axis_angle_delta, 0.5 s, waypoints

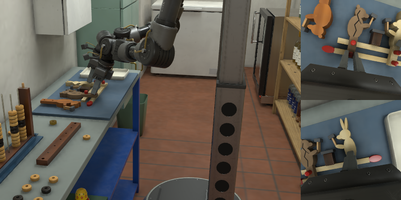R 526 -63 48, 38 1 -92, 2 -100 0, 0. L 455 86 51, 38 1 -93, 2 -100 0, 16. Base. Camera -49 1615 606, 16 -92 -35, -98 -17 1

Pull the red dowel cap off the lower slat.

right position: 0.2 -0.1 -1.3; rotation: 0.21 0.96 0.17 0.4
left position: 0.3 0.0 0.6; rotation: 0.00 1.00 -0.04 0.2; gripper: 0.0
base: 0.0 0.0 0.0
